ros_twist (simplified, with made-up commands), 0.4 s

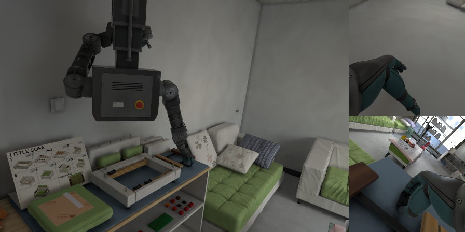R 339 -557 30, 0 1 -100, -75 -66 0, 40, tips 15 21 124, 24 76 125, 7 76 125, -10 41 58. L 530 -138 911, 67 51 -54, -71 65 -27, 96, tips 15 12 123, 21 -106 124, 4 -106 125, -13 -107 122. Base. Camera -1217 148 864, 91 -33 -25, -31 -95 9

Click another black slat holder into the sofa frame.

right_twist: {linear: {x: -0.004, y: 0.069, z: 0.090}, angular: {x: 0.00, y: 0.00, z: 0.26}}
right_gripper: {position: 0.025}
right_thumb: {thumb_x: -0.001, thumb_y: -0.008, thumb_z: 0.004}
right_index: {index_x: 0.000, index_y: 0.003, index_z: 0.000}
right_middle: {middle_x: -0.001, middle_y: 0.003, middle_z: 0.000}
right_ring: {ring_x: 0.000, ring_y: 0.002, ring_z: -0.002}
left_twist: {linear: {x: 0.000, y: 0.000, z: 0.000}, angular: {x: 0.00, y: 0.00, z: 0.00}}
left_gripper: {position: 0.096}
left_thumb: {thumb_x: 0.000, thumb_y: 0.000, thumb_z: 0.000}
left_index: {index_x: 0.000, index_y: 0.000, index_z: 0.000}
left_middle: {middle_x: 0.000, middle_y: 0.000, middle_z: 0.000}
left_ring: {ring_x: 0.000, ring_y: 0.000, ring_z: 0.000}
cmd_vel: {linear: {x: 0.000, y: 0.000}, angular: {z: 0.000}}
